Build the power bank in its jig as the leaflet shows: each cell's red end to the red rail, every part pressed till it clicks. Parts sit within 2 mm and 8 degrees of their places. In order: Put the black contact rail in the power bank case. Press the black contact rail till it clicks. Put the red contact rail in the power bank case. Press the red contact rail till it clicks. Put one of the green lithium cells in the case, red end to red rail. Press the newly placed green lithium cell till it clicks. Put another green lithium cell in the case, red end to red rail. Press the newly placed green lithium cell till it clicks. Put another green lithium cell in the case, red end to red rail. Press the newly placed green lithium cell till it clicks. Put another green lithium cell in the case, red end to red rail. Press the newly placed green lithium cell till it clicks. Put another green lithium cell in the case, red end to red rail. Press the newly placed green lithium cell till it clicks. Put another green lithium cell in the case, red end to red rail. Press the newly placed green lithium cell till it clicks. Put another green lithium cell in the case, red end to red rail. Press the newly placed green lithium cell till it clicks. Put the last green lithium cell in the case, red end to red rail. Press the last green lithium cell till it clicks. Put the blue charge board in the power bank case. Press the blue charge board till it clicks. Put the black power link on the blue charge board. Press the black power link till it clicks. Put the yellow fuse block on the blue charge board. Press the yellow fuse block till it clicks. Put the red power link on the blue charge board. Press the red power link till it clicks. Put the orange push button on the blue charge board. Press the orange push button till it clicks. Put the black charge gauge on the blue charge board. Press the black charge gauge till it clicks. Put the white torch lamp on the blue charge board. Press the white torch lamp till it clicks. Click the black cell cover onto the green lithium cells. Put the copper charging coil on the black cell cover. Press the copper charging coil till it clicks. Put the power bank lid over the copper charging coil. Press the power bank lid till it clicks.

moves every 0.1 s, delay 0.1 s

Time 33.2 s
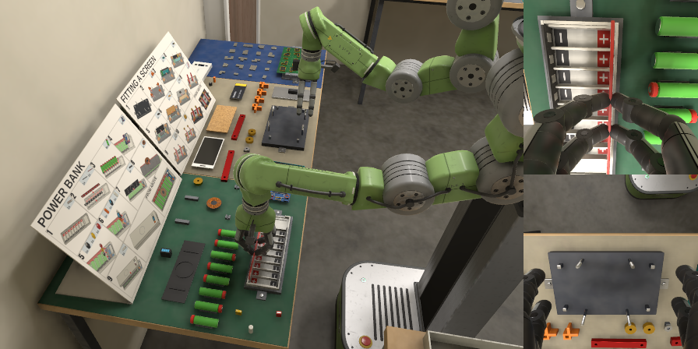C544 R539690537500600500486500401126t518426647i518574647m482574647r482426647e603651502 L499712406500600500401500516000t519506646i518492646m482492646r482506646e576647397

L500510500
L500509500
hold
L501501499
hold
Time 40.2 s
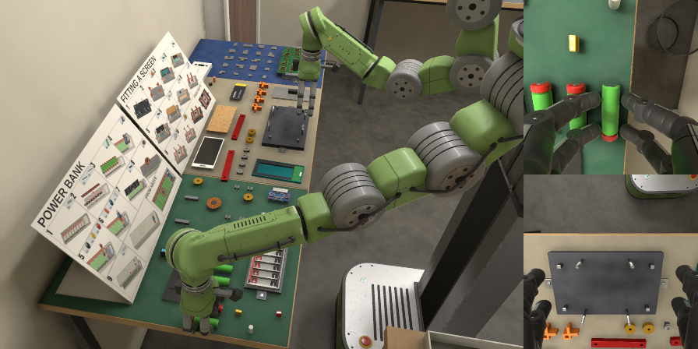C544 R538690537500600500486500401126t518426647i518574647m482574647r482426647e603651502 L471719360500600500483500401020t519518647i518482647m482482647r482518647e544636377

hold
L502501501m500499500
hold
Lt500494500i500505500m500505500r500494500
hold
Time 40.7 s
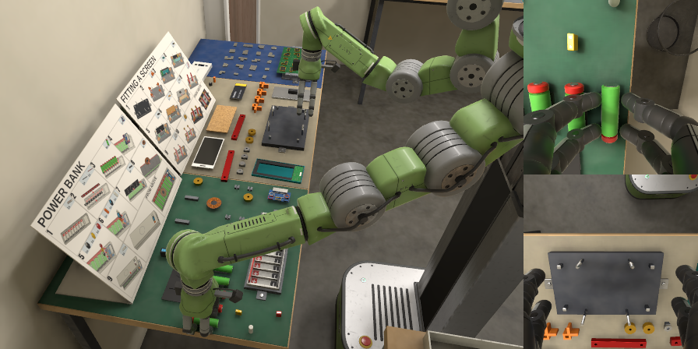C544 R539690537500600500486500401126t518426647i518574647m482574647r482426647e603651502 L471720360500600500484500401019t519518647i518483646m482483646r482518647e543635377

L502501501500500500500t500494500i500501500m500501500
Lt500497499i500503499m500503499r500497499
Lt500494497i500509497m500509497r500492497
Lt500491495i500514494m500514494r500487494
Lt500490495i500515494m500515494r500486494
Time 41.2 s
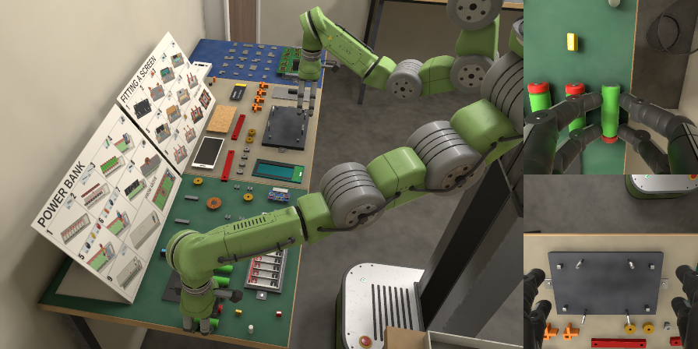C544 R539690537500600500486500401126t518426647i518574647m482574647r482426647e603651502 L471720360500600500484500401014t519514647i518485647m482485647r482514647e543635377

Lt500490496
L502500500i500513495r500487495
hold
hold
hold
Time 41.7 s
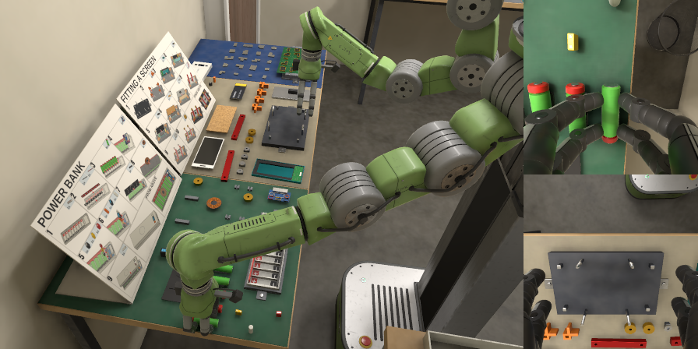C544 R539690537500600500486500401126t518426647i518574647m482574647r482426647e603651502 L471720360500600500484500401012t519514646i518486646m482486646r482514647e543635377

L502494500
L503487501
L508478505
L516473512
L529479521
